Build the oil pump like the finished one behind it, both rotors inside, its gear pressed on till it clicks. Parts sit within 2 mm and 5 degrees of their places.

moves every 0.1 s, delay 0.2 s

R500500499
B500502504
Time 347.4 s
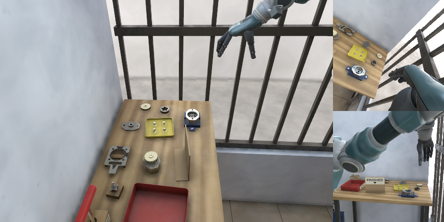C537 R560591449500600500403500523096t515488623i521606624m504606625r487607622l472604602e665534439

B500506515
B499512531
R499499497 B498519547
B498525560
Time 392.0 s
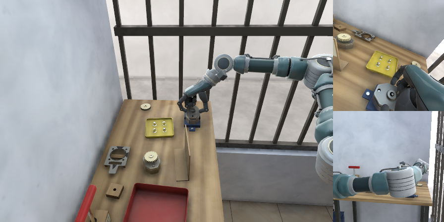C537 R521644433495594467400497506029t517518607i516577608m507545563r490543557l478542552e625597422

R500500499
Re498498500
hold
hold
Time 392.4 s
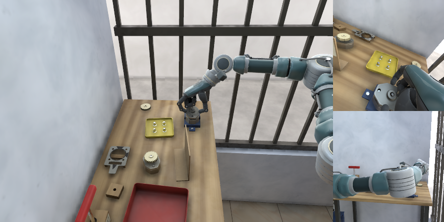C537 R521645433495594467400497506029t517518607i516577608m507545563r490543557l478542552e625597422

hold
R500501499
R500504499
R500506499
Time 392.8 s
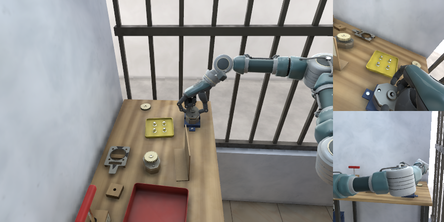C537 R521645433495594467400497506029t517518607i516577608m507545563r490543557l478542552e625597422

R500505499
R500506499
hold
Rt498507499m500500499r500501499l500500499
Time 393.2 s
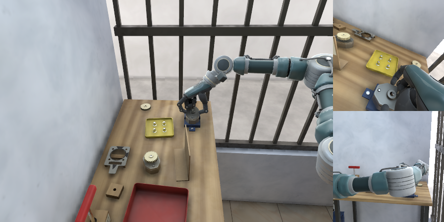C537 R521646433495594467400497507029t517518607i516578608m507545563r490543557l478542552e625597422

hold
hold
R501501500494500503500
R502498501489500505500
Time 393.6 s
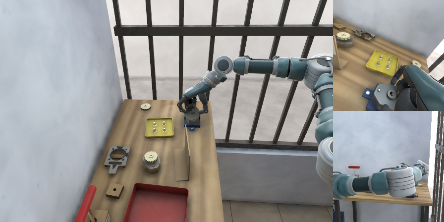C537 R521646433495594467400497507029t517517607i516577608m507545563r490543556l478542551e625597422

R502499501490498505500
hold
R501500499499501500500
R501499499500505500500
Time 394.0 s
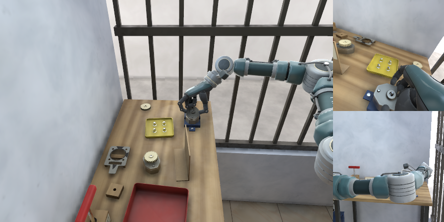C537 R521646433490590457401492506029t516517607i516577608m507545562r490544556l478542551e626602423

R501500499500503500500
R501500499500499500500
hold
hold
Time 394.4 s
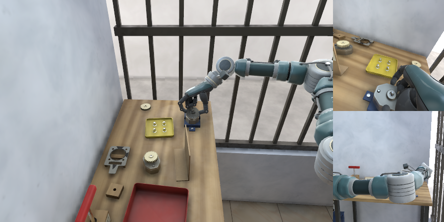C537 R521646433488590457401492509028t515518607i516578608m507545562r490544556l478542551e627602422

R501500499
R501501499
R501503499
R501504499
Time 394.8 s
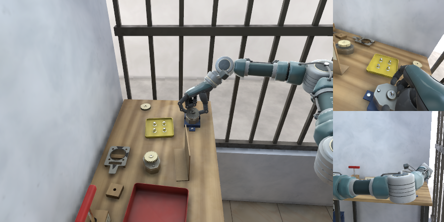C537 R521646433490589457401492507028t515518607i516578608m507545562r490544556l478542551e626602423

R501504499
hold
hold
hold
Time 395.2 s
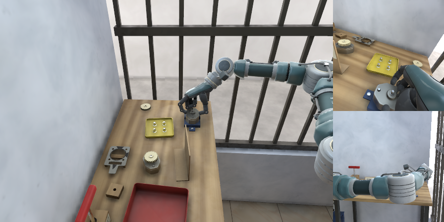C537 R521647433490589457401492507028t515518607i516578608m507545562r490544556l478542551e626603423

Rt501504499i501495498
Rt499500500i500499500
Rt500499500i500501502
Rt499498501i499502504
Rt499497502i499502505
Rt499496503i499502505
Ri500501504
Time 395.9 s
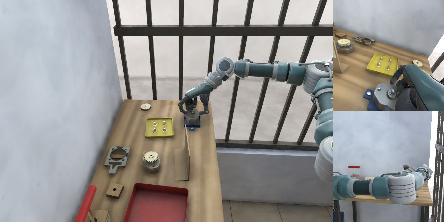C537 R521647433489589457401492507031t515516607i516581611m507545562r490544556l478542551e626603423

R500499499
Rt500498502i500500499m500499502r500499501l500499501
R500498499i500499497m500499505r500500503
R500495499m500500506r500498505l501498505
R500490499m500500506
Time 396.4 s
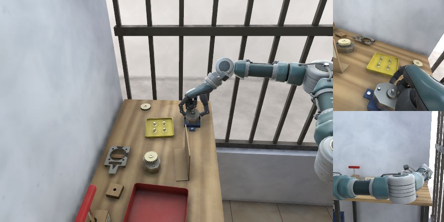C537 R521647433490589457401492507036t514512611i515582615m507545564r490543557l478541551e626603423

R494483502502500500500t501502500m500499507r500498507l501499507
R483476507504500499500t501505500i500497500m500499504r500499504l501500504
R468477513507500498500t501501498i500499497m500500503r500499503l500500503
R455485519510501497500t500502500i500498500m500500501
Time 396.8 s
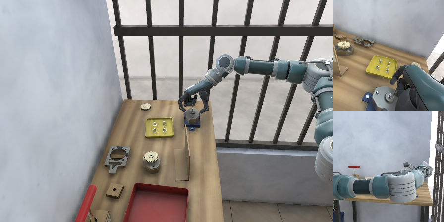C537 R520642434490590458401492507034t515513611i515581613m507544572r490541564l479539558e626602423

R448493523512501497500t500504499i500496499m500500498r500500498l500500498
R445497525513501497500t500499499i500501499m500500501r500500501l501500500
R445499525513501498500r500500501
R445499525513501498500l500500501
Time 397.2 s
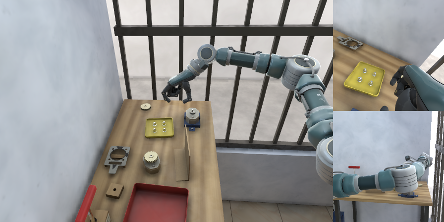C537 R502637443493595470400495507029t515517610i515577612m507544573r490540564l479539558e609599426

R446503525514501497500
R448511525514501497500
R458524519512501497500
R473534511510501497500
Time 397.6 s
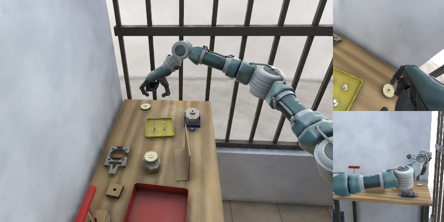C537 R481638454497599487400498508033t515514609i515580611m507544575r490540566l479539559e582606425

R488530505509500498500
R498516502
hold
hold
